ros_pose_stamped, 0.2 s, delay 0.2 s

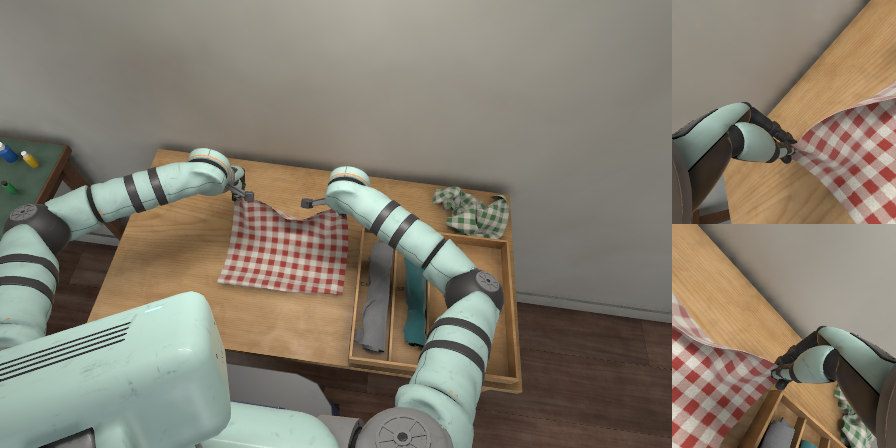R 544 -112 120, -18 0 -98, 98 0 -18, 0, tips 14 41 104, 18 46 107, 4 31 100. L 544 128 120, -17 0 -98, -98 0 17, 0, tips 12 -42 103, 19 -44 106, 3 -35 103. Base. Camera 52 -138 985, 47 3 -88, 14 -99 3
right_pose: {position: {x: 0.5445, y: -0.1125, z: 0.1198}, orientation: {x: -0.705, y: -0.703, z: 0.065, w: 0.065}}
right_gripper: {position: 0.0000}
right_thumb: {thumb_x: 0.0137, thumb_y: 0.0411, thumb_z: 0.1042}
right_index: {index_x: 0.0185, index_y: 0.0462, index_z: 0.1067}
right_middle: {middle_x: 0.0042, middle_y: 0.0306, middle_z: 0.1004}
left_pose: {position: {x: 0.5445, y: 0.1275, z: 0.1203}, orientation: {x: 0.703, y: -0.706, z: -0.063, w: 0.061}}
left_gripper: {position: 0.0000}
left_thumb: {thumb_x: 0.0124, thumb_y: -0.0423, thumb_z: 0.1032}
left_index: {index_x: 0.0190, index_y: -0.0443, index_z: 0.1062}
left_middle: {middle_x: 0.0035, middle_y: -0.0355, middle_z: 0.1030}
base: {forward: 0.0000, left: 0.0000, turn_left: 0.000}

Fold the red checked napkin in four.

right_pose: {position: {x: 0.5706, y: -0.1122, z: 0.0980}, orientation: {x: -0.705, y: -0.704, z: 0.063, w: 0.063}}
right_thumb: {thumb_x: 0.0171, thumb_y: 0.0698, thumb_z: 0.0877}
right_index: {index_x: 0.0144, index_y: 0.0207, index_z: 0.0939}
right_middle: {middle_x: 0.0045, middle_y: 0.0291, middle_z: 0.0990}
left_pose: {position: {x: 0.5710, y: 0.1278, z: 0.0976}, orientation: {x: 0.703, y: -0.706, z: -0.060, w: 0.059}}
left_thumb: {thumb_x: 0.0164, thumb_y: -0.0671, thumb_z: 0.0887}
left_index: {index_x: 0.0151, index_y: -0.0218, index_z: 0.0947}
left_middle: {middle_x: 0.0042, middle_y: -0.0298, middle_z: 0.0998}
